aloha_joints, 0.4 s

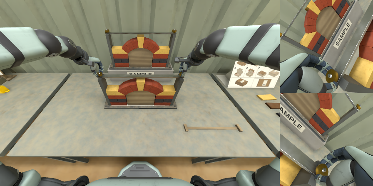R joints 159 17 20 98 35 -22 -10, 563 -235 289, -1 0 -100, 98 -17 -1, 22, tips 12 22 104, 20 56 105, 5 58 105, -9 36 48. L joints 158 24 18 95 22 -28 -33, 565 229 289, -1 0 -100, -96 27 1, 22, tips 11 -22 104, 20 -58 106, 6 -56 105, -8 -35 48. Torso joints 722. Base. Head 0 48. Camera 134 0 604, 67 0 -74, 0 -100 0
[2.759, 0.423, 0.322, 1.664, 0.387, -0.492, -0.584, 0.28, 0.011, -0.022, 0.104, 0.020, -0.058, 0.106, 0.006, -0.056, 0.105, -0.008, -0.035, 0.048, 2.772, 0.295, 0.352, 1.706, 0.610, -0.391, -0.176, 0.28, 0.012, 0.022, 0.104, 0.020, 0.056, 0.105, 0.005, 0.058, 0.105, -0.009, 0.036, 0.048, 0.722, 0.000, 0.000, 0.000, -0.001, 0.837]

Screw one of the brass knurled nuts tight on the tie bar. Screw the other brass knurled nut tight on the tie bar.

[2.579, 0.507, 0.301, 1.362, 0.001, -1.012, -1.184, 0.10, 0.012, -0.023, 0.104, 0.020, -0.054, 0.105, 0.006, -0.054, 0.105, -0.008, -0.035, 0.050, 2.607, -0.045, 0.351, 1.428, 1.061, -0.656, 0.422, 0.09, 0.014, 0.031, 0.102, 0.020, 0.053, 0.104, 0.005, 0.051, 0.103, -0.009, 0.036, 0.047, 0.722, 0.000, 0.000, 0.000, -0.001, 0.836]
